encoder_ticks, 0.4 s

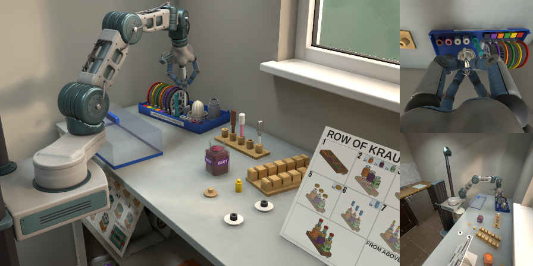R joints -39 22 36 63 -11 66 -26, 687 300 188, 21 15 -97, 56 80 24, 18, tips 0 -18 157, 21 0 157, 0 19 157, -18 0 157. Torso joints 587. Base. Camera -302 -1128 701, 55 74 -39, 80 -60 -1
1602,2293,2455,2770,1922,2800,1750,18,0,-18,157,21,0,157,0,19,157,-18,0,157,587,0,0,2048

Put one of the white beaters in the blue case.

1597,2276,2470,2750,1929,2805,1759,3,0,-9,153,6,0,149,2,4,149,-4,0,150,587,0,0,2048
